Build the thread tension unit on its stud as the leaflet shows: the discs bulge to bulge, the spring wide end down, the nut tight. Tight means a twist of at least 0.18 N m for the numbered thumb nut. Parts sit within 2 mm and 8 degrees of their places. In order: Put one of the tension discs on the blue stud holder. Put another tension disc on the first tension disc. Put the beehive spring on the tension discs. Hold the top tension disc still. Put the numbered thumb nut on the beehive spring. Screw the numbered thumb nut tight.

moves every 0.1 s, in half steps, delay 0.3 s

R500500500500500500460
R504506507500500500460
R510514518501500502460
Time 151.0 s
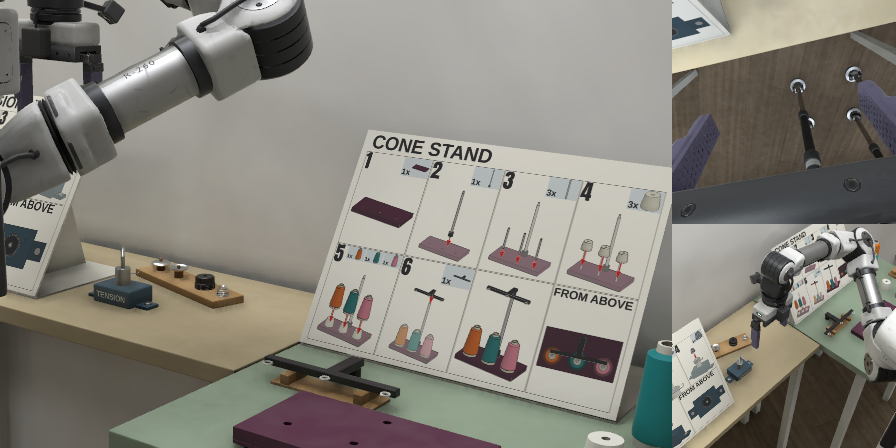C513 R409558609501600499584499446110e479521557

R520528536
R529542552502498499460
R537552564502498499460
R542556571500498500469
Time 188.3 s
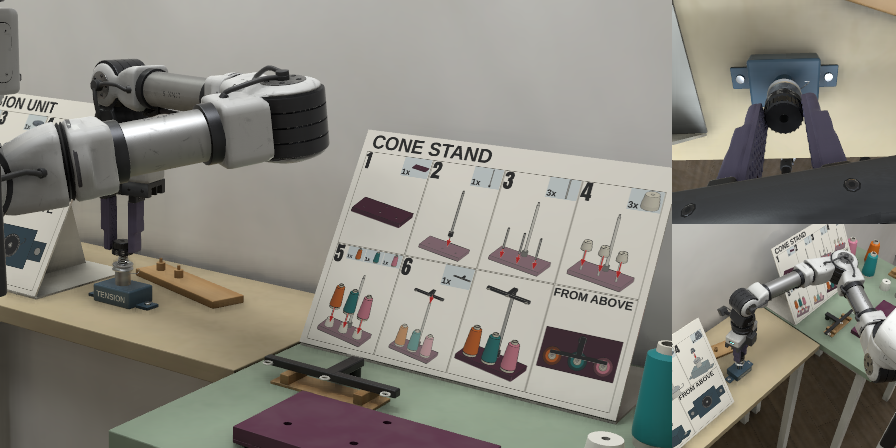C513 R425605630500600500589500455029e485547563

R503500501500608500500
R503500501500608500500
R503500501500606500500
R503500501500598500500
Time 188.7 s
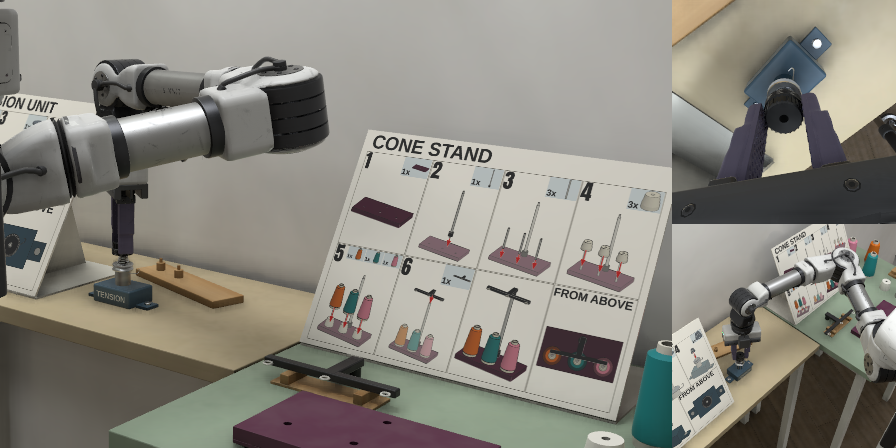C513 R425605630499600500530500405029e484544563

R503500501500562500500
R503500501500524500500
hold
hold
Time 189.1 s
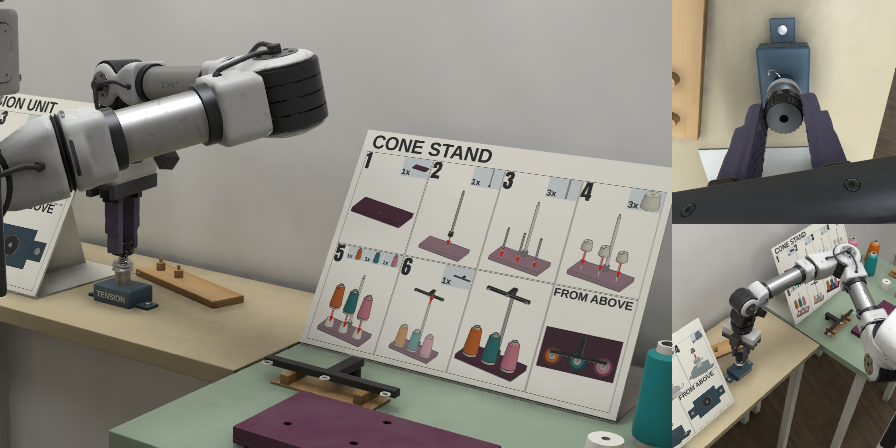C513 R425605630499600500458500409029e483539562

R500500500
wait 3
R502500499500488500510
R503500501499470498507
R503500501499438498500
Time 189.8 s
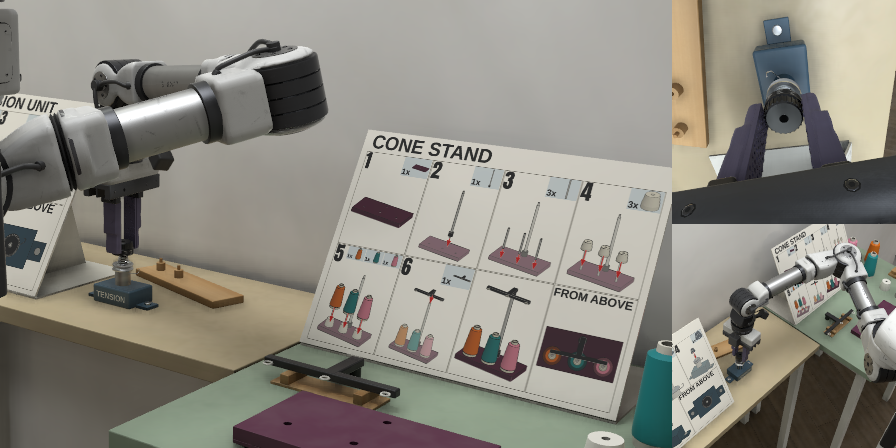C513 R425605630500600500454500411029e483538562

R502500499500410500500
R500500500500396500500
R500500500500394500500
R500500500499394498500
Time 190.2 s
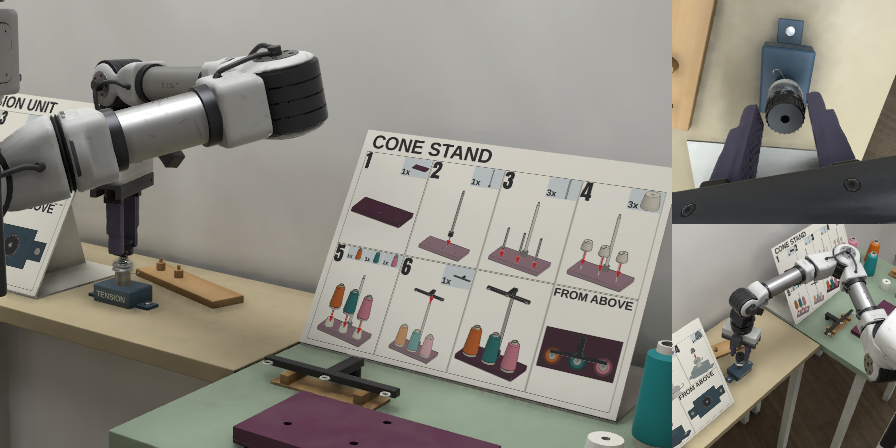C513 R426605631500600500485500401036e483540562

R500502500501394497500
R498502501500394500500
R500500500500394500500
R500500500500394500500
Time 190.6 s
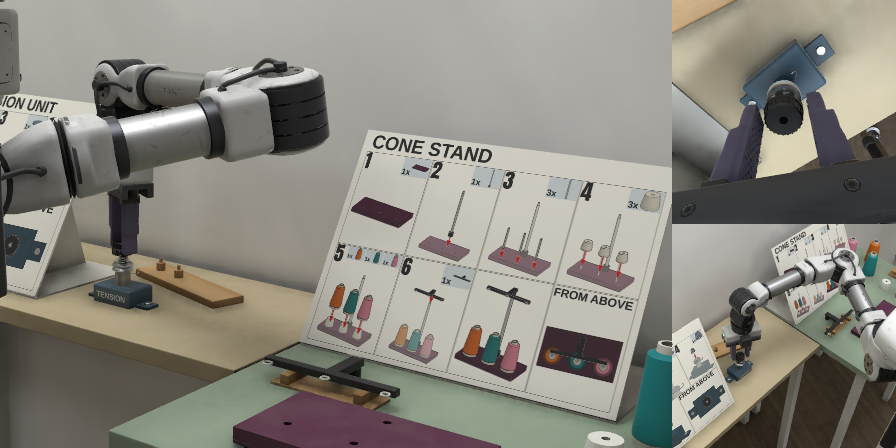C513 R426605631500600500560500420036e484544563

R499500498499392498500
R500500500499392498500
R500500500500404500482
hold
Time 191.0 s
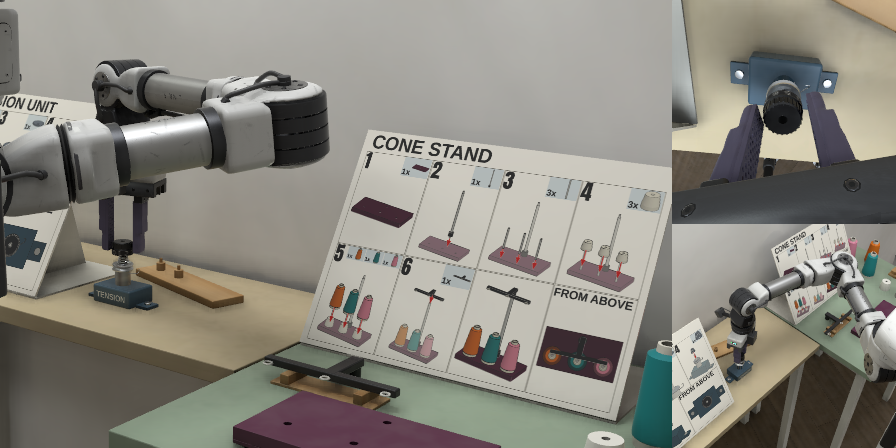C513 R426605630500600500599500487036e485548563

R500500500500504500500
R500500500500556500500
R500500500500590500500
R502500499500604500500
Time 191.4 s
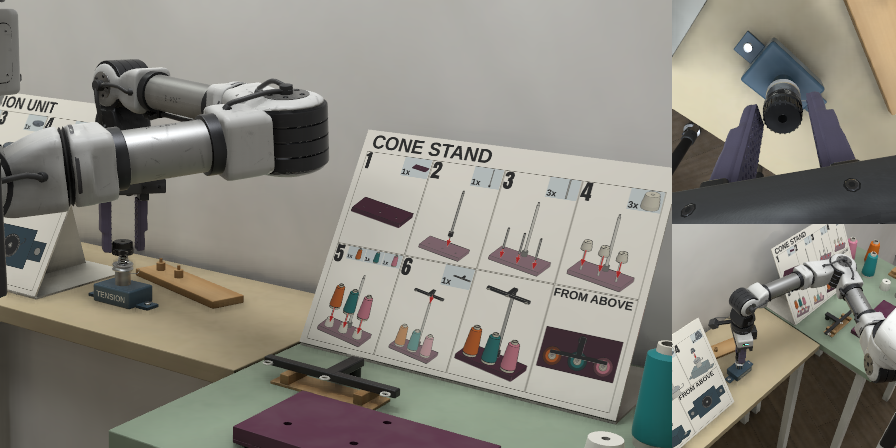C513 R426605630500600500593500537036e485550563

R502500499500606500500
R503500501500608500500
R501500502500602500500
R503500501500578500500
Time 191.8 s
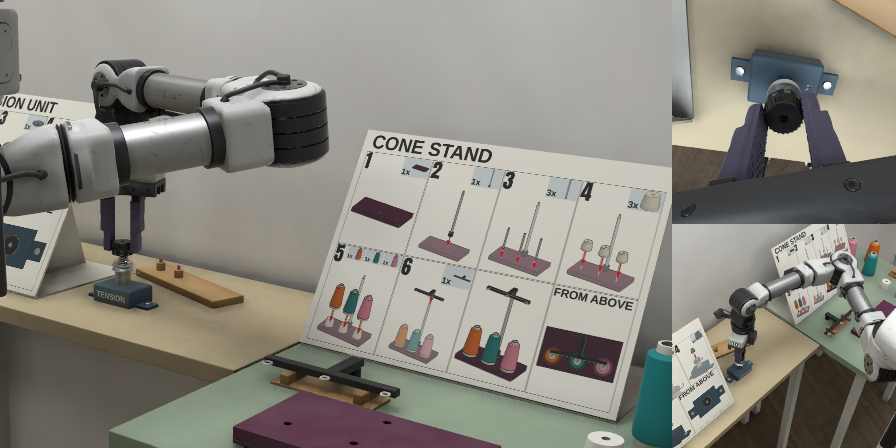C513 R425605630500600500596500473028e485548563

R503500501500550500500e501498497
R503500501500538500500
R503500501500536500500
R503500501500536500500
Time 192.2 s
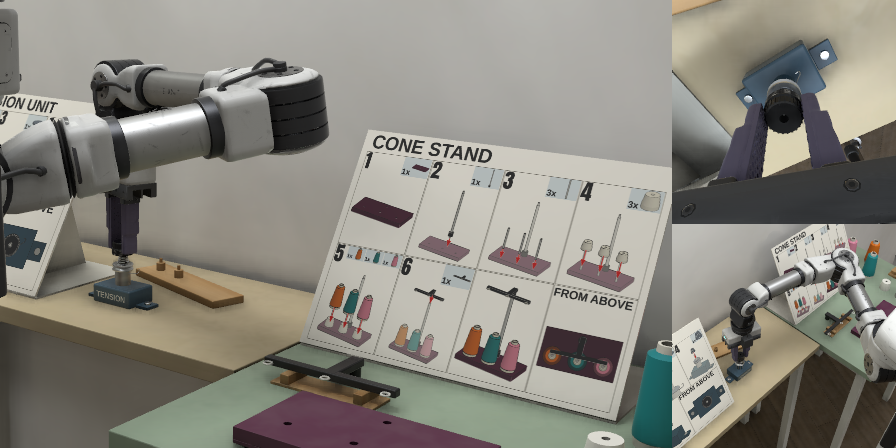C513 R425605630500600500560500420028e484544563

R503500501500540500500
R503500501500564500500
R503500501500590500500
R503500501500604500500
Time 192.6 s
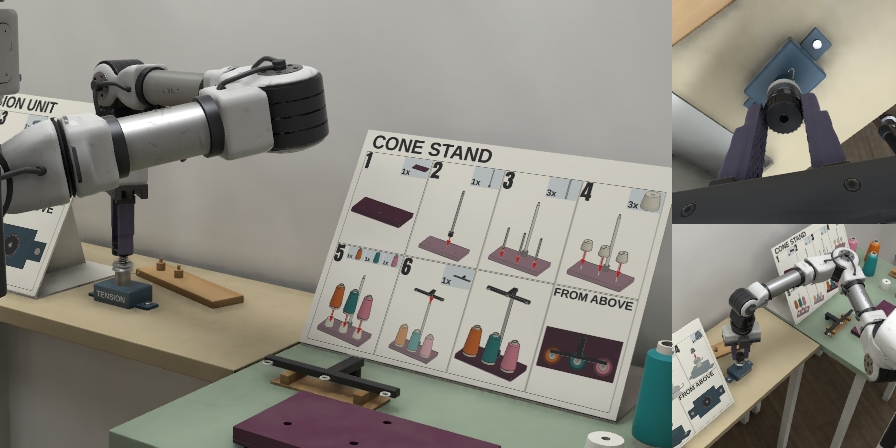C513 R425605630500600500536500407028e484544563

R503500501500598500510
R503500501500552500507
R503500501502496499500
R500500500502444499500
